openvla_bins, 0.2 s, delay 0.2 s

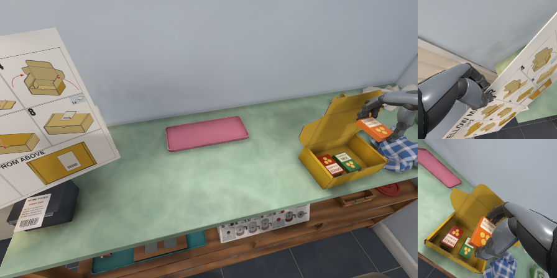R 458 -34 536, 2 67 74, -31 -71 64, 71, tips 17 4 124, 28 91 125, 6 92 125, -16 85 121. L -438 -106 278, -2 87 50, 43 46 -78, 0, tips 17 -39 123, 24 -53 124, 6 -51 124, -13 -50 121. Base. Camera 1396, 0 -68 -73

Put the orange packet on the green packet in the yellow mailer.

134 149 158 128 129 127 151 128 128 128 128 128 128 128 128 128 128 128 128 128 128 128 128 128 128 0 128 128 128 128 128 128 128 128 128 128 128 128 128 128 128
